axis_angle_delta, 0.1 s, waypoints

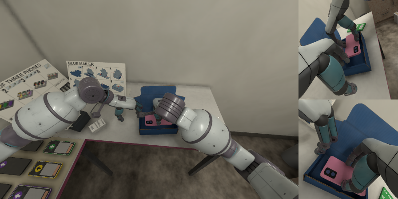R 542 -62 125, 0 0 -100, 100 0 0, 49, tips 20 22 153, 30 89 155, 6 94 155. L 539 90 139, 4 -2 -100, -30 95 -3, 69, tips 21 -13 153, 30 -102 154, 5 -103 154. Base. Head -2 47. Camera 181 -3 651, 69 -2 -73, -3 -100 0

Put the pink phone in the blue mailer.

right position: 1.0 0.0 -1.7; gripper: 3.4; thumb: 0.3 2.5 -0.5; index: 0.0 -1.5 -0.3; middle: 0.0 -0.9 -0.2
left position: 0.0 0.1 0.0; gripper: 6.9; thumb: 0.0 0.0 0.0; index: 0.0 0.0 0.0; middle: 0.0 -0.1 0.0
base: 0.0 0.0 0.0
head: 0.1 -0.8
